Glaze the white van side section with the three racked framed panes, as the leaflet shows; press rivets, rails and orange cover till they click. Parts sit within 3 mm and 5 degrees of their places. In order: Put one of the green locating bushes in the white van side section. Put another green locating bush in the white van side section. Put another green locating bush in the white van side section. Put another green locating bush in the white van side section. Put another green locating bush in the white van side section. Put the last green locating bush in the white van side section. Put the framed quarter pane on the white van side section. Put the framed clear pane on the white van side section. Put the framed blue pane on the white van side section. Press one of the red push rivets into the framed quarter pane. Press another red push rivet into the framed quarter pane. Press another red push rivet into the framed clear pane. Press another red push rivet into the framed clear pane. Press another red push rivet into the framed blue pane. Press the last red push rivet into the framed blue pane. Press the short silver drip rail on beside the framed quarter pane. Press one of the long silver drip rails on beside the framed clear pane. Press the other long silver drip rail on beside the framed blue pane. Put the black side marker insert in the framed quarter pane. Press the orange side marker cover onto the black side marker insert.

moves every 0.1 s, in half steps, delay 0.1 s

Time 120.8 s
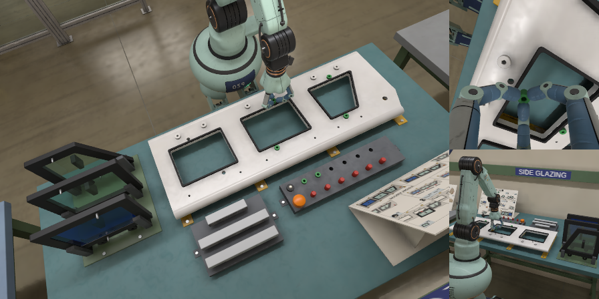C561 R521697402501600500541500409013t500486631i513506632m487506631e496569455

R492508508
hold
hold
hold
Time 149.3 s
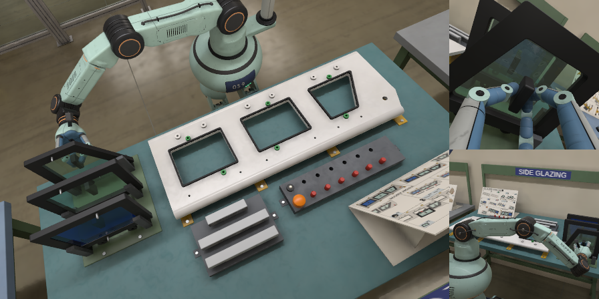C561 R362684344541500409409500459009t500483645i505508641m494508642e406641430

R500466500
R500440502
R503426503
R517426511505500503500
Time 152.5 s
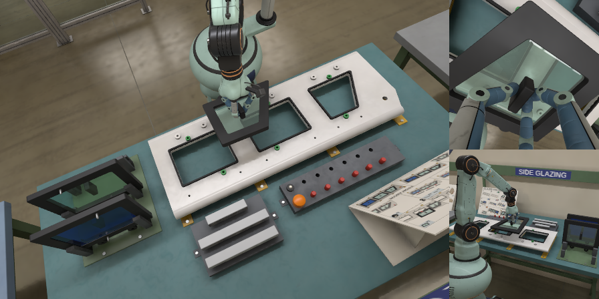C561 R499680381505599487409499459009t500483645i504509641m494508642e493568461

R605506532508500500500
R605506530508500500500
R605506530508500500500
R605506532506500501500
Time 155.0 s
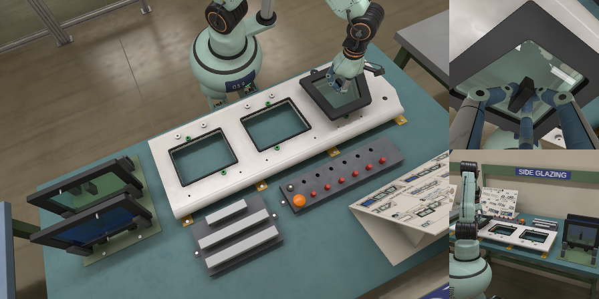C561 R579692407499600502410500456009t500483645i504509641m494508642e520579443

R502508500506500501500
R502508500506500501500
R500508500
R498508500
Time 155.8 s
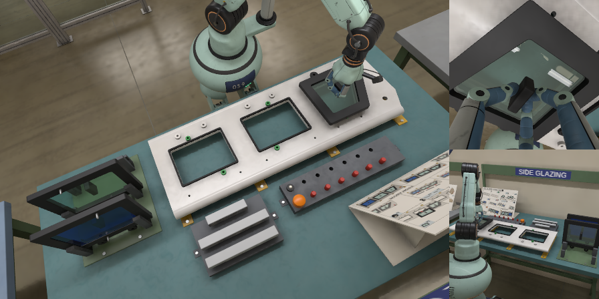C561 R579697407498600506410501456009t500483645i504509641m494508642e523581441

R500506500
hold
hold
R500496500
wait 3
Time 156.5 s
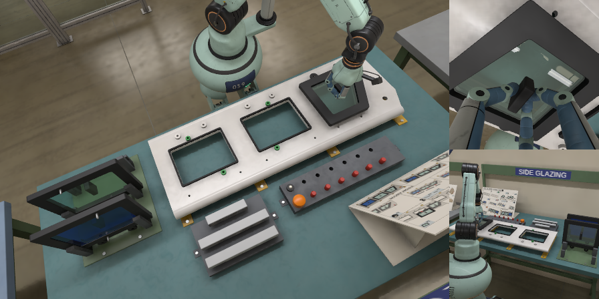C561 R579698407498600506410501456009t500483645i504509641m494509642e523582440

R500500500t500523487i482485484m519485483
Rt500506498i495496497m505496497
Rt500498500i502501500m498501500
Rt500497500i504502500m496502500
Rt500494500i509503501m492503501
Rt500487500i517505503m485505503
Rt500490501i519505505m484505504
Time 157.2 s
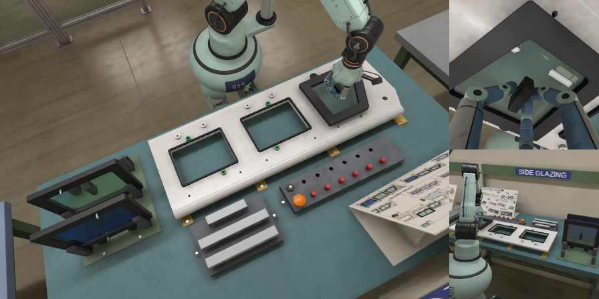C561 R579698407499600507410502456021t500477646i510512642m488511643e523582440

Ri513503504
Rm493502502
Ri505501502
Ri505502502
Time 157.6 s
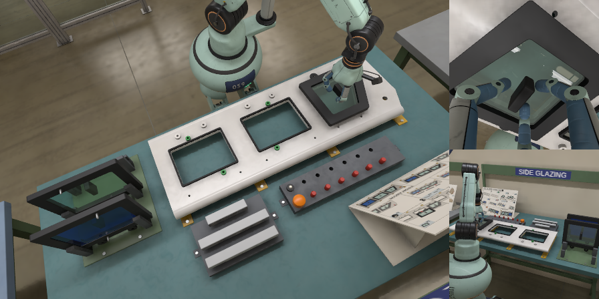C561 R579698407499600506410502456043t500469647i523514645m474515646e523582440

Ri506502502
R500496500
R498476500i506502502
R491454496
R471442488498500500500i499500500
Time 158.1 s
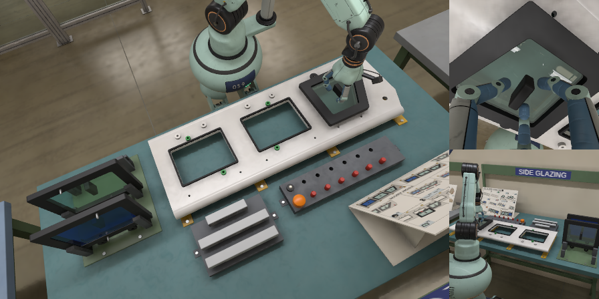C561 R579694407499600506410502456048t500469647i529516647m474516647e520580442

R446450479498502500500i498500499
R421468468496502499500i498499499
R403484460
R397492460496500499500
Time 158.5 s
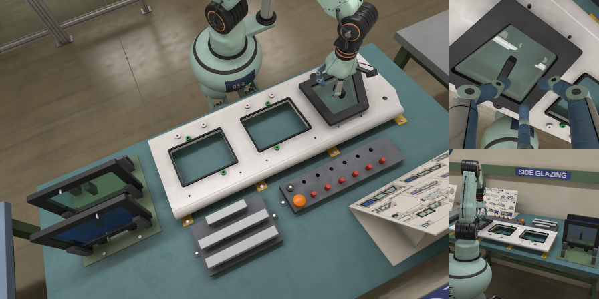C561 R565685401500600504410501456047t500469647i527516647m473516647e509574446

R399494461496500499500
R399494461494500499500
R399494459
R397494460496502501500
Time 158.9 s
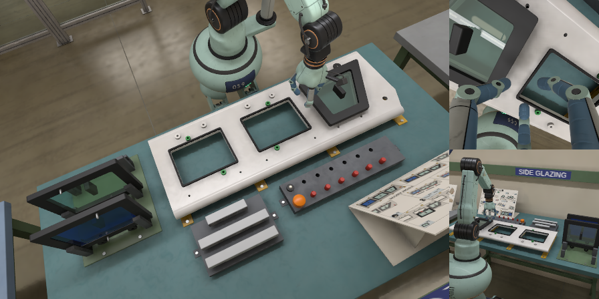C561 R543684393502600501410502456047t500469647i527515647m473516647e500571450

R399492459494502499500
R397492460
R396492458494500501500
R396494458494500501500
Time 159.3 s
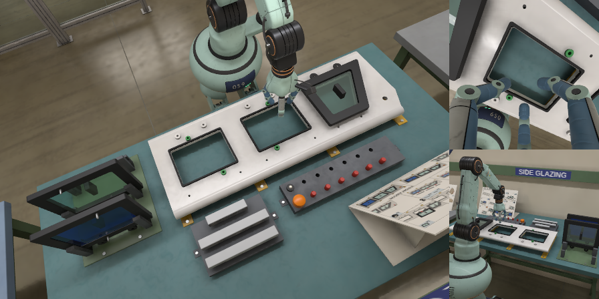C561 R521682384503600498410502457047t500469647i527515647m473516647e495570453

R399494459494502501500
R397494460496502501500
R397494460496500499500
R396494458494500499500
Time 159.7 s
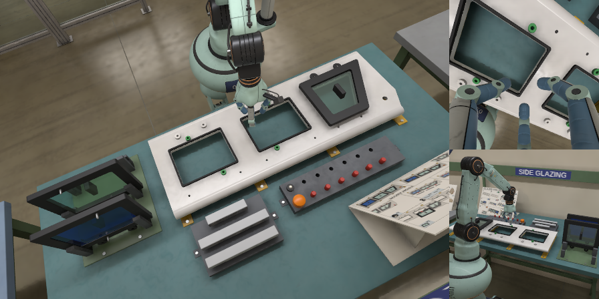C561 R499681375504600495409501458047t500469647i527515647m473516647e493570450

R396494458494502501500
R397494460494502501500
R395492462491500498500
R394492464489500496500
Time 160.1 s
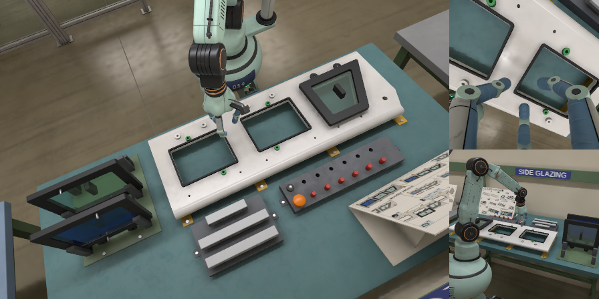C561 R477679366506599490409501459047t500469647i527515647m473516647e488572444

R393492469485500495500
R394492475480502494500
R391490479478502493500
R388488484474500492500
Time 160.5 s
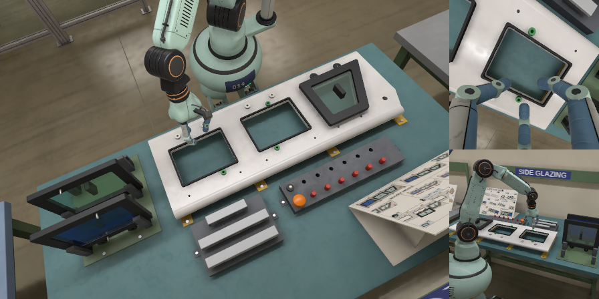C561 R454677360511597478409501459047t500469647i527515647m473516647e481574440

R391488490471500488500
R392488494466500487500
R392490495464500486500
R394490495464500486500
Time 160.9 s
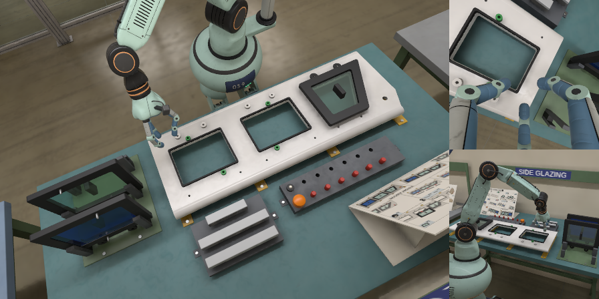C561 R430674357520588457409501459047t500469647i527515647m473516647e468576437

R398492494466500485500
R402496491464500486500
R407500488464500486500
R416504484464502486500
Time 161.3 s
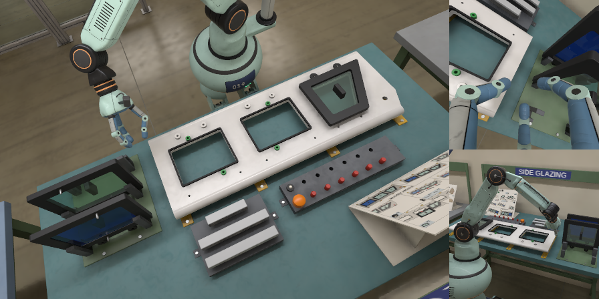C561 R409672355530571436409501458047t500469647i527515647m473516647e450584434

R422508481464502486500
R427512477464500484500
R432516472465500483500
R438522469464500484500
